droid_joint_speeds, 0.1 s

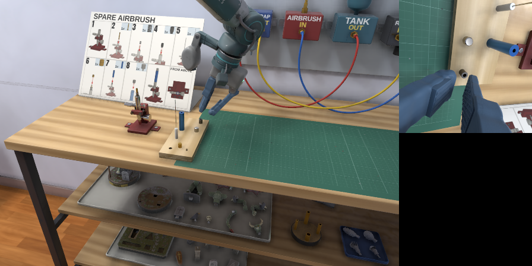R joints 16 89 33 21 67 -32, 739 -113 67, -5 36 -93, -11 93 36, 14. Torso joints 336. Camera 72 -469 417, 76 42 -50, 49 -87 1

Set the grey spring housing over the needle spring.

[0.00, 0.04, -0.08, -0.01, 0.04, 0.01, 0.85, 0.000]
